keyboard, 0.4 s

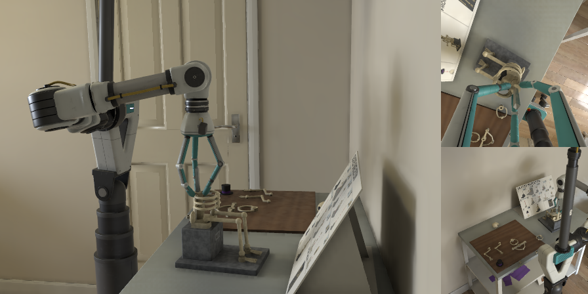R -63 304 1214, -1 100 0, -95 -1 31, 23, tips 0 -16 199, 17 10 200, -15 9 199. Camera 485, 0 16 99, 100 3 0

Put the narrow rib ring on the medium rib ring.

> z8 thumb 0 -5 0 index 3 3 0 middle -3 2 0
